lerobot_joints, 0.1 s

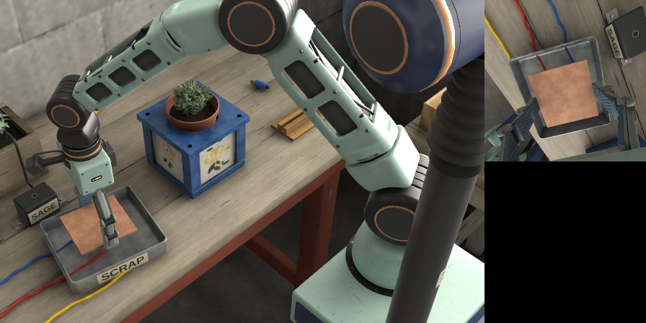R joints -24 36 10 94 -8 50 -42, 484 273 69, 1 0 -100, 98 -20 1, 103. Torso joints 364. Base. Camera -294 657 1025, 51 -50 -70, -69 -72 0
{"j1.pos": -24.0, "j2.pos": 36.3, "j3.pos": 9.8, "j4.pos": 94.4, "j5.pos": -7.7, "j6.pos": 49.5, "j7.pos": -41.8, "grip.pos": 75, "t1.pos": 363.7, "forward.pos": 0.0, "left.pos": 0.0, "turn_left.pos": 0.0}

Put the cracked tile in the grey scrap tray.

{"j1.pos": -24.0, "j2.pos": 37.4, "j3.pos": 9.4, "j4.pos": 96.1, "j5.pos": -8.0, "j6.pos": 46.8, "j7.pos": -41.2, "grip.pos": 67, "t1.pos": 363.7, "forward.pos": -0.2, "left.pos": 0.0, "turn_left.pos": 0.0}
